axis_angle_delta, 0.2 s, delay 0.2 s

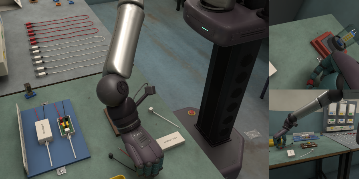R 530 423 19, 0 0 -100, -35 94 0, 6, tips 15 32 124, 15 62 125, 6 44 74, -10 40 66, -22 39 59. Base. Camera 720 787 615, -30 -72 -63, -92 39 0

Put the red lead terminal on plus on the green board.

position: 0.0 0.0 0.0; gripper: 0.0; thumb: 0.0 0.4 0.0; index: 0.1 -0.5 0.0; middle: 0.0 0.0 0.0; ring: 0.0 0.0 0.0; little: 0.0 0.0 0.0
base: 0.0 0.0 0.0
